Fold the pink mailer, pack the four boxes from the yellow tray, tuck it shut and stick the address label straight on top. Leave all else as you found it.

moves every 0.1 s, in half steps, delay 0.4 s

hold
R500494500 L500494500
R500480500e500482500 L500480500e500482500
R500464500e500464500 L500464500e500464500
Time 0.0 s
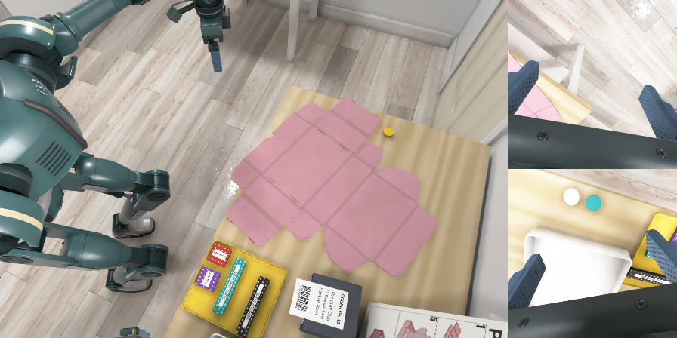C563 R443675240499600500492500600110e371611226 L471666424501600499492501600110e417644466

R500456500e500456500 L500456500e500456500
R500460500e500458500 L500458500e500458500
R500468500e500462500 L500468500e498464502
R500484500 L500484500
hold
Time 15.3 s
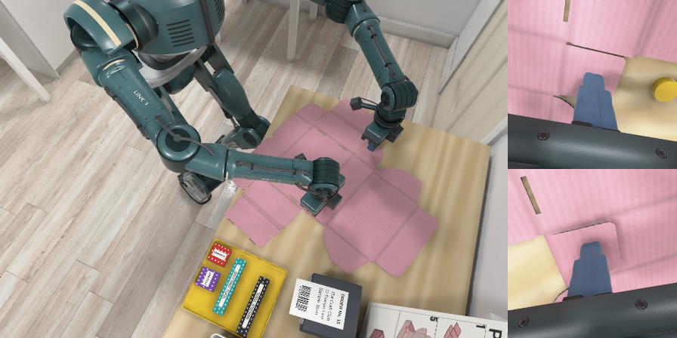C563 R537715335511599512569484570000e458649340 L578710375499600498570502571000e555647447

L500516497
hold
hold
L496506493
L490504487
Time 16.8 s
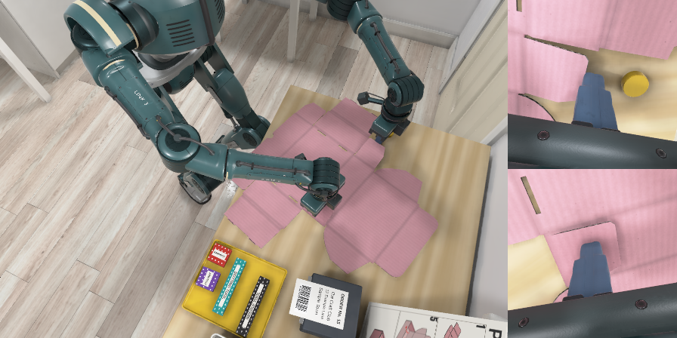C563 R537715335511599511569484570000e458649340 L583711380502600502570498571000e556648449

L460486458496500504500
L462494458493500507500
L464500460490500510500
L464508460490500510500
L465516461492500509500
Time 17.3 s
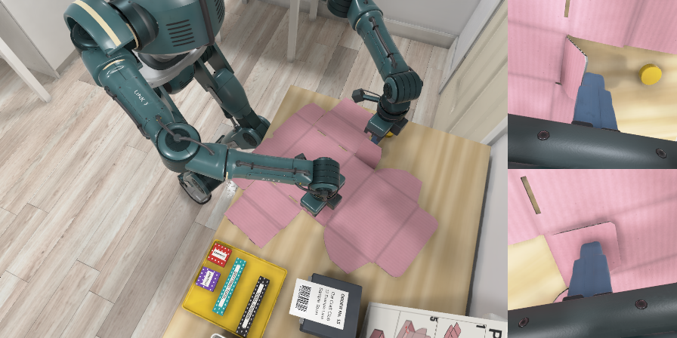C563 R537715335511599511569484570000e458649340 L575701373501600501570498571000e554643445

L470526465492500509500
L477540475492500509500
L486550483493500507500
L494552492496500504500
L500546497
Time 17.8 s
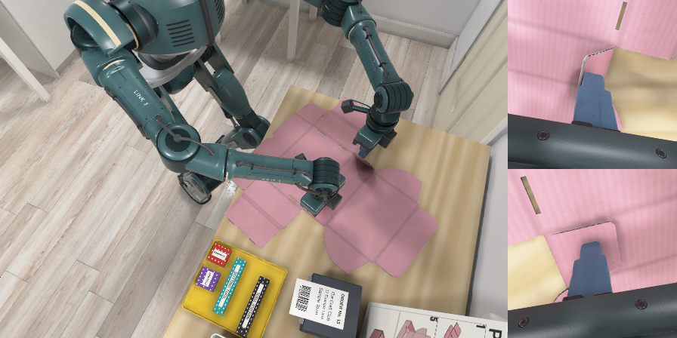C563 R537715334511599512569484570000e458649340 L565702363493600493570510571000e551645439

L501538499
R501512499 L501528499
R504492501499500501500
R504470510497500503500e501472496 L501512499
R482458530496500504500e478466476 L497492497e503488500
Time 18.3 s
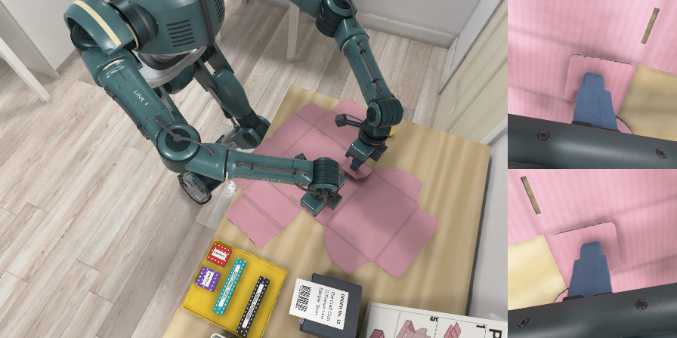C563 R537715334511599511569484570000e458649340 L562714360489599489569516570000e548651437

R450466543494500506500 L489472497e509480505
R426482542494500506500 L465462516e529482533
R414492534496500504500 L441472544e542496560
R407502524496500504500 L435490562e541508573
R404504513497500506500 L431500566e532512567
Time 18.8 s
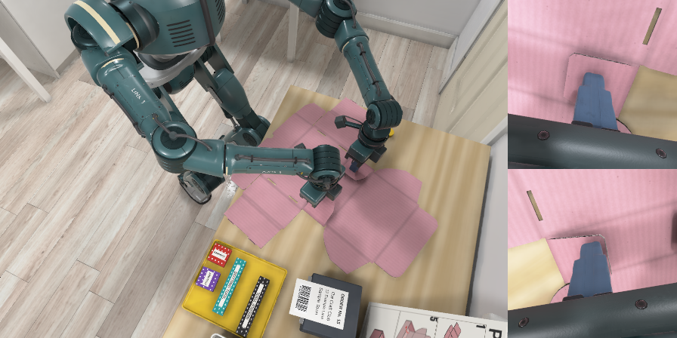C563 R534709339509599509570488571000e456645338 L562714359489599489569515571000e548651437

R403506509496500507500 L429504568e527508562
R403506509496500507500 L431506569
R403506509494500506500 L432506571
R401508508494500506500 L431506569
R403508509497500506500 L432506568
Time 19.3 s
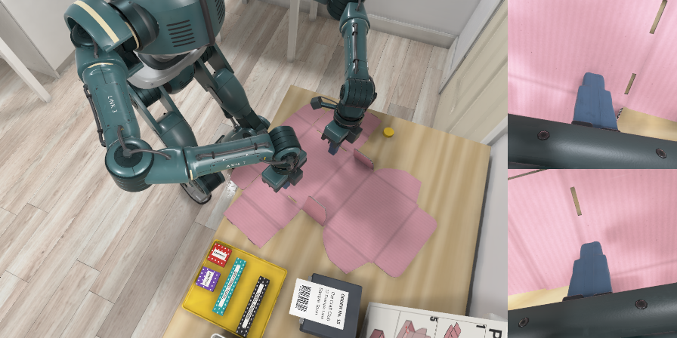C563 R510708346505600504570494571000e438642327 L546709372490599489569515570000e556650451

R408510509497500506500 L435510565
R431526506 L451524548e502510524
R458542504 L469538529
R482540502 L486538514
R493528502 L496528504501500501500
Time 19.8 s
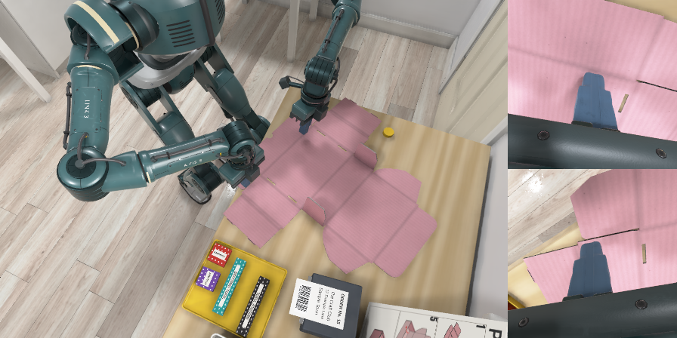C563 R484709348500600499570500571000e417641322 L528710390490599488569516570000e561653465

R500514500 L499520501
hold
hold
hold
hold
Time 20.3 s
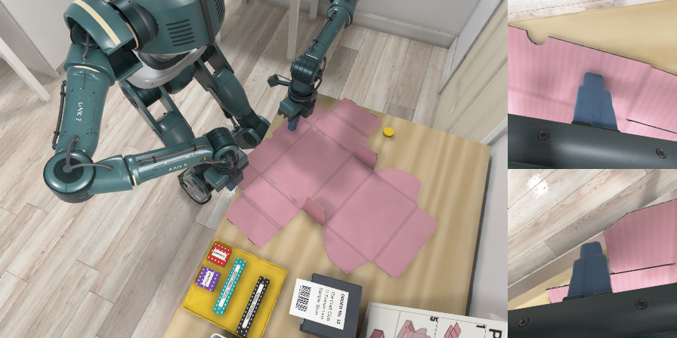C563 R475717349499600499570502571000e409644322 L522716395490599488569516570000e561656469

hold
hold
R504500499
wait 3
R502500507
R505498515
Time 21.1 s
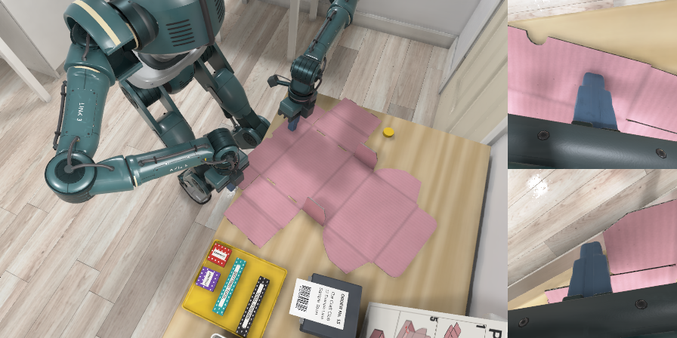C563 R476718349499600499570502571000e409644322 L522716395490599488569516570000e561656469

hold
R503496503
R504484504
R504472507e504484499
R509464511e510480498
R513460515e513482498
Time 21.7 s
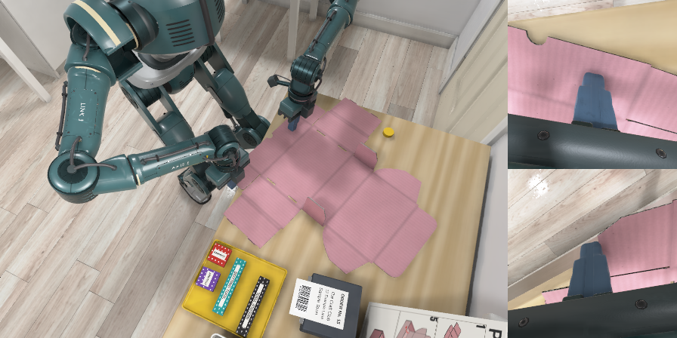C563 R476717351499600498570502571000e411645322 L522716395490599488569515570000e561656469

R520458522e518482498
R526460528
R532466533
R535474536503500500500
R538484539506500497500
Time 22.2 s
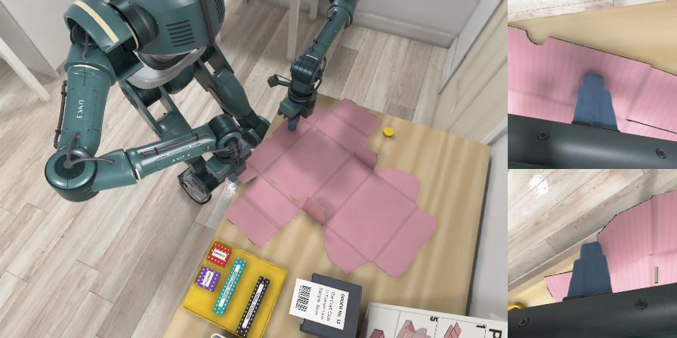C563 R478709353499600498570502571000e412641322 L522716395490599489569515570000e561656469

R539490537508500491500
R539500537510500490500
R537506536511500491500
R536516535510500493500
R533524532508500491500
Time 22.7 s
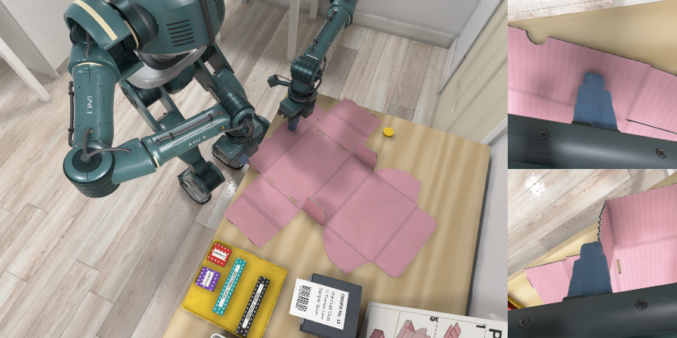C563 R486701362500600500570500571000e422638322 L522716395490599488569516570000e561656469

R525538524508500491500
R517550514507500493500e504524504
R509552505
R504546501501500499500
R500536500
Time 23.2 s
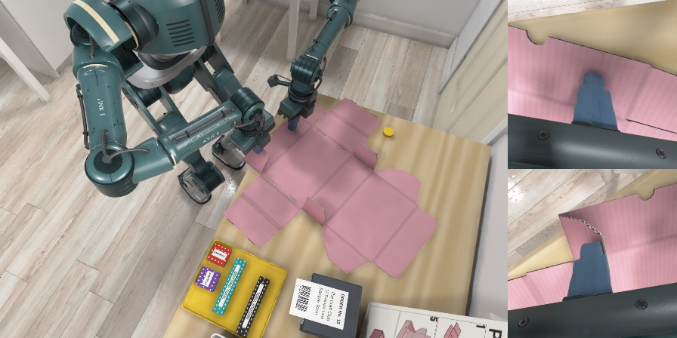C563 R496704371509599508570488571000e429642324 L522716395490599488569516570000e561656469

R499524499 L500516503
R500518497 L506498508504500499500
L515478520506500497500
L536470537507500496500
L553474551508500494500
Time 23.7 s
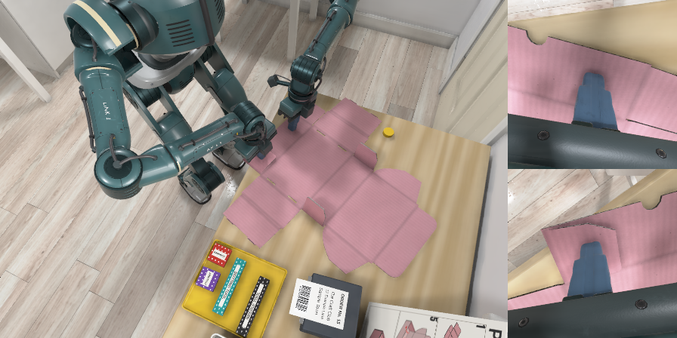C563 R497715372511599511570484570000e430648325 L522716395490599488569516570000e561656469

L562486560510500493500
L565494562508502491500e508474561
L566498564508502491500
L561502561508500491500
L546522544508500494500
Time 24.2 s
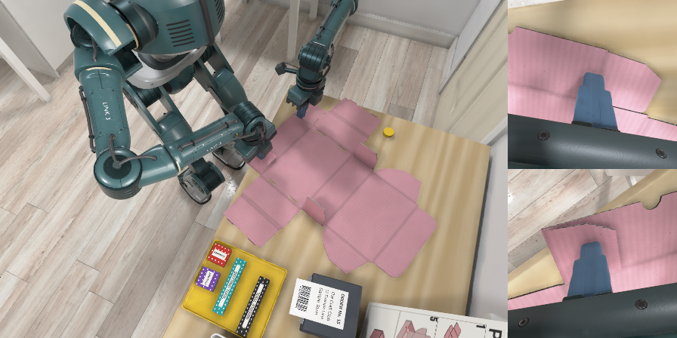C563 R497715372511599511569484570000e430648325 L530711405494600494570508571000e563652476

L529538525
L512538511
L504526504
L501514499
hold
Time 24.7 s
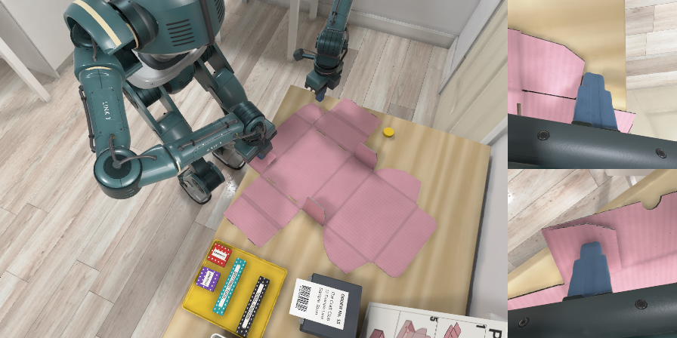C563 R497715372511599511569484570000e430648325 L545713420501600501571499571000e563648491

hold
L494504486
L488502478
L488502480500500500500
L496500490
L497488494
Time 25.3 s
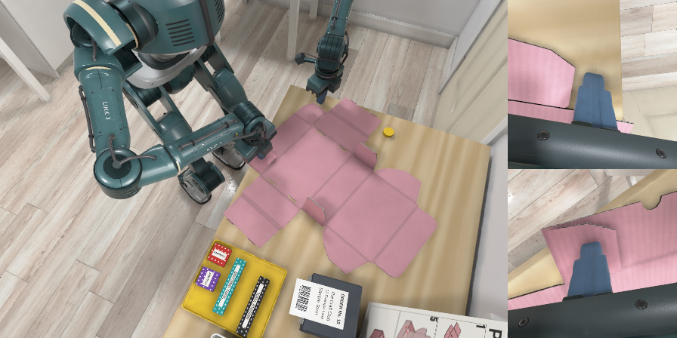C563 R497715372511599511569484570000e430648325 L546717421501600501571498571000e563650492

L497472492
L493462487
L487458485
L480456478e505478477
L473460471
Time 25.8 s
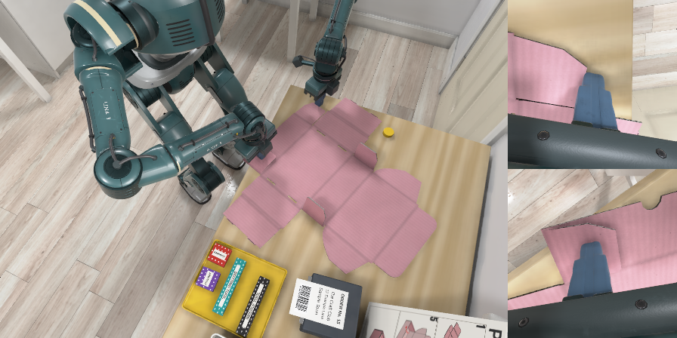C563 R497715372511599511569484570000e430648325 L544716418501600502570497571000e563650489

L468466464
L465474461
L464486460496500504500
L462492461493500507500
L462498461490500510500
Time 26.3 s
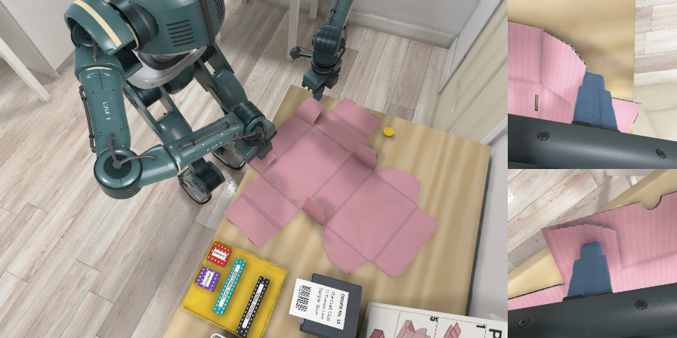C563 R497715372511599511570484570000e430648325 L541705415502600502570497571000e564645485

L462506461490500510500
L464516463489500509500
L468526467490500507500
L477538475492500509500
L486548483495500509500
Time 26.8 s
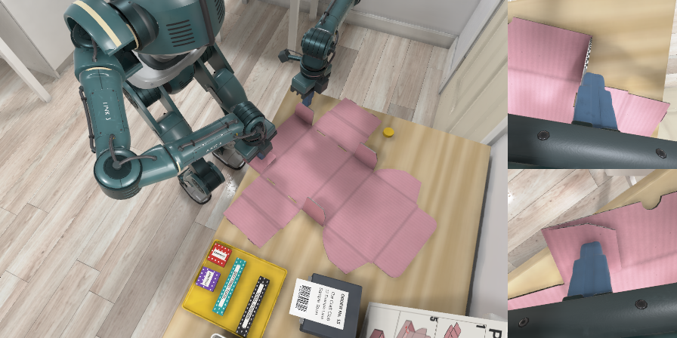C563 R497715372511599511570484570000e430648325 L531700405497600498570504571000e564646475

L493550493
L499548499499500501500
L501538499
L503526500
Le500500500
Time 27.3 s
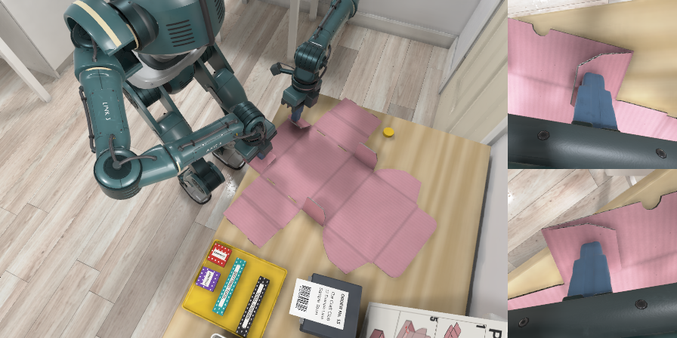C563 R497715372511599511570484570000e430648325 L524708397489599490569515570000e562653471

hold
hold
L500498497
R499516499 L497482494500502500540
R500508500 L496470490500508500540
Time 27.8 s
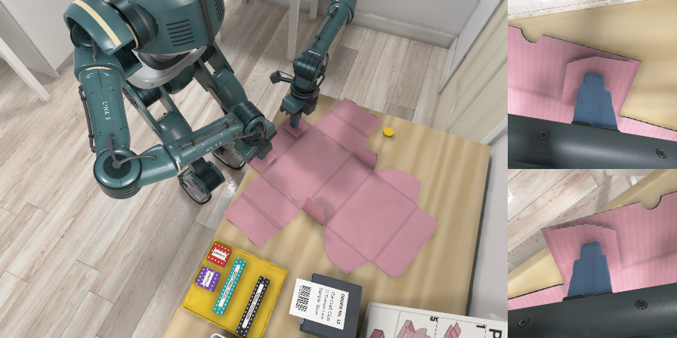C563 R497715372512599511569484570000e430648325 L523715397489599488570516570000e561655471

R503496503499496501500 L497466486499518499540
R504480507499480499500 L505470474497538494540
R504466510496462496500 L515474464496558493540
R496466516493448496500 L522484457496566493540
R489474523493438496500e513476501 L526492456496568493540
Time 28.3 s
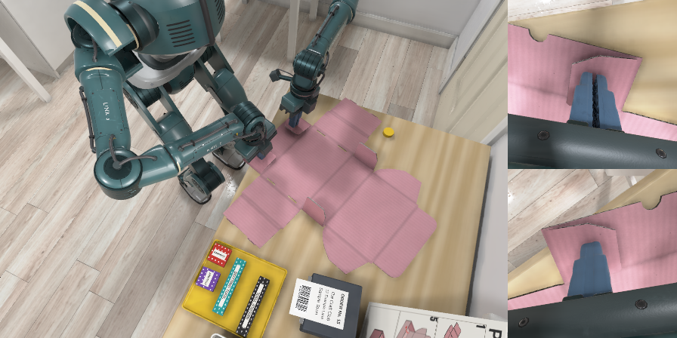C563 R497715372511599511570484570000e430648325 L523711396489599489571516568007e561654470

R481484529493436496500 L526496456496570493540
R477492530491436497500 L526500456494570494540
R472498529491434497500 L525506454493568493540e489490465
R469500523493434496500 L523512453493568493533e488488463
R466500509493436496500 L522516454494568492500e484498462
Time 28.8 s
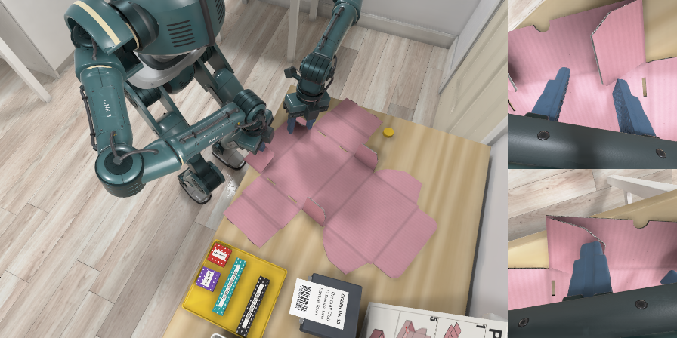C563 R497708376510599511538486591000e432644325 L527705387490599491596512525052e560650461

R465500494493436496500 L522520457494568492500e482504464
R469502481493436496500 L519530463496562493500
R473504474491436497500 L515536470494554494500
R478502471491444497500 L508538483496532496500
R484502473494458497500 L504534493
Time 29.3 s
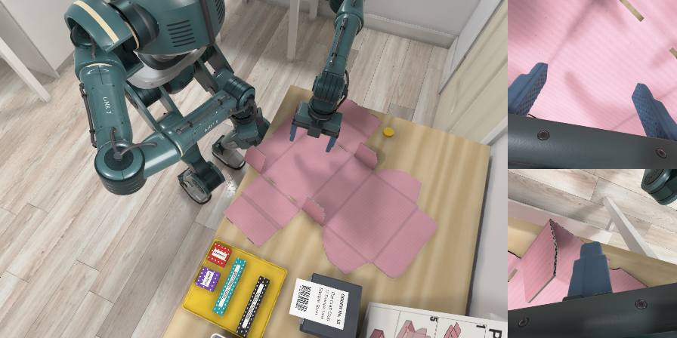C563 R489707382507599509478493597000e432641325 L533707374491599493592506461097e557648451

R493502482499476499500 L500526497
R500502489 L500522500500500500500
R503502491
hold
hold
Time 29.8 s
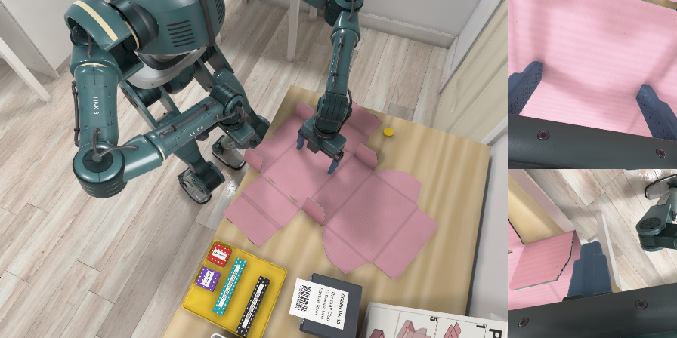C563 R482707376507600506432500573000e424639323 L537716368493599493571500430103e553651445

hold
R510502493500502500500
R518500487
R522486483499502501500e514484503
R522472480497500503500
